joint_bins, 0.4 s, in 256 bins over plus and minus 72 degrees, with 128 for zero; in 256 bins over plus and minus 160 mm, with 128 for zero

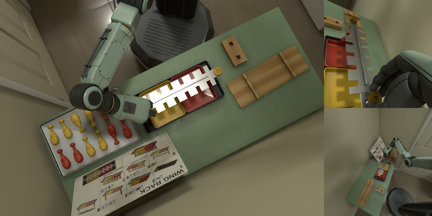R joints 4 33 69 38 -106 -91, 641 77 1034, 0 0 -100, -11 99 0, 21, tips 19 33 148, 31 73 150, 8 74 150, -14 51 67. Torso joints 833. Base. Camera 720 199 2028, -11 -5 -99, -31 95 -1

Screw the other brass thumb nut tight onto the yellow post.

128 128 127 128 129 127 14 128 128 128 128 128 128 128 128 128 128 128 128 128 128 128 128
